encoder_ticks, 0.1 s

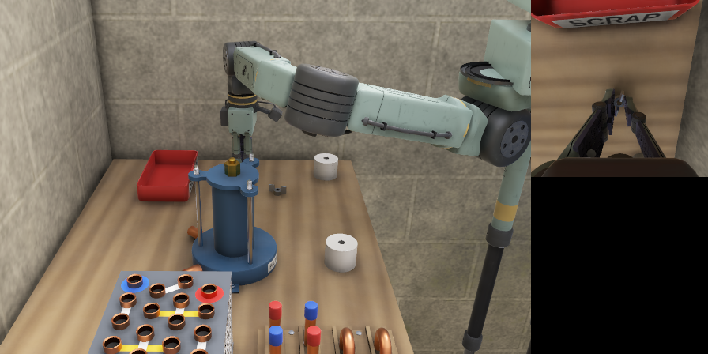R joints -33 106 92 104 -106 -85 -69, 690 -166 40, 0 0 -100, -1 -100 0, 15. Torso joints 618. Base. Camera 563 933 568, 6 -89 -45, -100 -7 0
1671,3256,3090,3231,847,1083,1262,15,618,0,0,2048

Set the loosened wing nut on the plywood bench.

1673,3243,3103,3237,864,1094,1257,1,618,0,0,2048
